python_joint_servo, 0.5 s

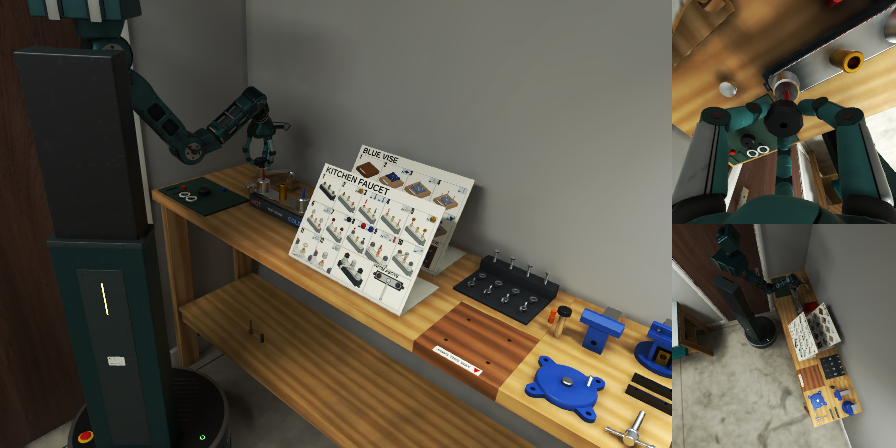R joints 53 28 97 25 -92 148, 403 -360 173, 0 1 -100, -97 23 0, 40, tips 0 -27 152, 24 14 152, -26 15 152. Torso joints 833. Base. Camera -1285 -526 791, 89 -6 -45, -4 -100 5
arm.servo_j([0.934, 0.495, 1.686, 0.428, -1.611, 2.588])
arm.gripper.move(0.040)
arm.move_thumb(0.000, -0.027, 0.152)
arm.move_index(0.024, 0.014, 0.152)
arm.move_middle(-0.026, 0.015, 0.152)
torso.move(0.833)
base.move(0.000, 0.000, 0.000)

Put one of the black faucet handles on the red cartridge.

arm.servo_j([0.946, 0.492, 1.648, 0.426, -1.573, 2.565])
arm.gripper.move(0.025)
arm.move_thumb(0.000, -0.011, 0.146)
arm.move_index(0.004, 0.002, 0.143)
arm.move_middle(-0.005, 0.003, 0.143)
